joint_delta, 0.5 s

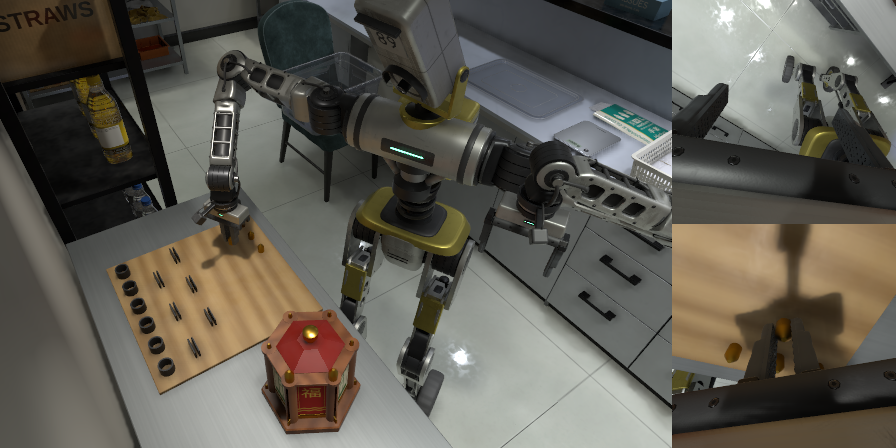R joints 80 102 -120 123 -112 57 25, 222 -424 51, 0 0 -100, 4 -100 0, 17. L joints 110 81 -70 143 125 -110 69, 220 271 354, 0 0 -100, 0 -100 0, 110. Torso joints 471. Base. Camera 925 259 1010, -65 -33 -69, -48 88 3

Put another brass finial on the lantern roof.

R555374611563573658650483 B500500500
